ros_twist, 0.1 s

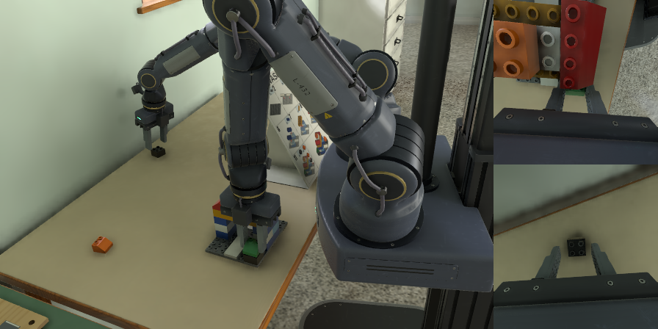R 683 -298 47, 17 -10 -98, -49 -87 0, 48. L 302 148 48, 0 -1 -100, -96 29 0, 30. Base. Camera 141 846 639, 20 -85 -49, -98 -18 -7

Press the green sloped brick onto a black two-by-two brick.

right_twist: {linear: {x: 0.000, y: 0.000, z: 0.000}, angular: {x: 0.00, y: 0.00, z: 0.00}}
right_gripper: {position: 0.048}
left_twist: {linear: {x: 0.007, y: -0.025, z: -0.001}, angular: {x: 0.00, y: 0.00, z: 0.00}}
left_gripper: {position: 0.000}
cmd_vel: {linear: {x: 0.000, y: 0.000}, angular: {z: 0.00}}
